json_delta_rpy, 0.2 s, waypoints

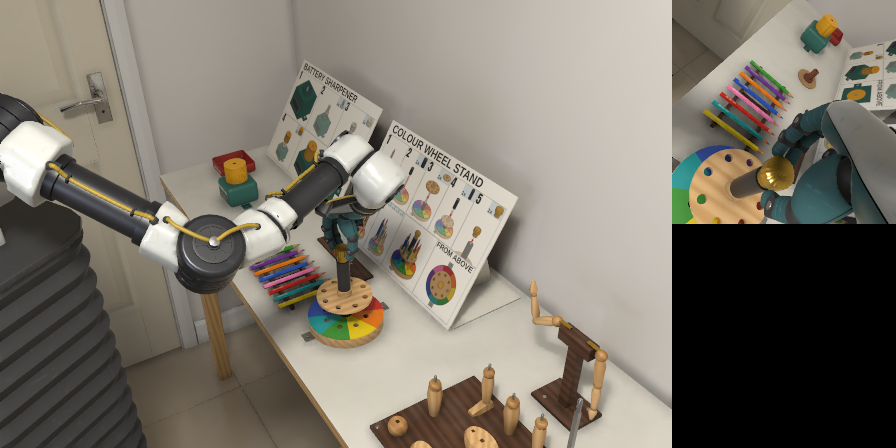R 421 -486 987, 0 0 -100, 44 90 0, 32, tips 15 24 124, 23 71 125, 6 71 125, -10 40 66, -21 39 59. Base. Camera -478 -1055 1746, 70 45 -55, 52 -86 -5

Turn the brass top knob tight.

{"arm": {"position": {"x": 1.2, "y": 0.8, "z": -0.6}, "rotation": {"roll": -0.2, "pitch": 0.2, "yaw": 13.5}, "grip": 0.29, "thumb": {"thumb_x": -0.1, "thumb_y": 1.4, "thumb_z": -0.2}, "index": {"index_x": 0.0, "index_y": -1.2, "index_z": 0.0}, "middle": {"middle_x": 0.0, "middle_y": -1.7, "middle_z": -0.4}, "ring": {"ring_x": 0.0, "ring_y": 0.2, "ring_z": -0.3}, "little": {"little_x": 0.0, "little_y": -0.1, "little_z": 0.7}}, "base": {"forward": 0.0, "left": -0.1, "turn_left": 0.0}}
